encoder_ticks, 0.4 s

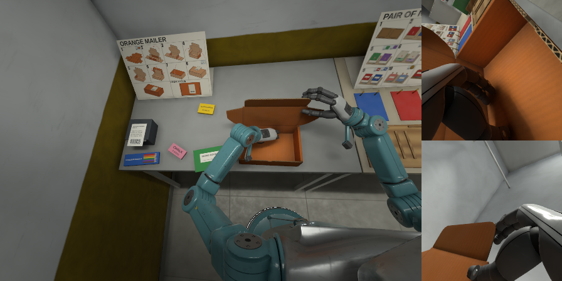R joints 29 8 -22 93 117 -41 -80, 521 32 1059, 33 91 -25, 15 21 96, 54, tips 20 13 124, 20 82 125, 4 82 125. L joints 31 34 -34 105 57 -65 -44, 485 147 838, 25 3 -97, -26 96 -3, 53, tips 13 -17 123, 22 -90 125, 4 -79 125. Torso joints 305. Base. Camera 149 251 1648, 37 16 -91, 5 -99 -15
2383,2139,1803,3104,3375,1582,1141,54,20,13,124,20,82,125,4,82,125,2406,2437,1664,3240,2693,1303,1553,53,13,-17,123,22,-90,125,4,-79,125,305,0,0,2048

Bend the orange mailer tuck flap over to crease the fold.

2411,2109,1831,2995,3470,1397,873,56,10,10,124,22,81,126,4,81,125,2400,2439,1665,3227,2699,1310,1541,62,18,-1,124,21,-77,125,4,-79,125,305,0,0,2048
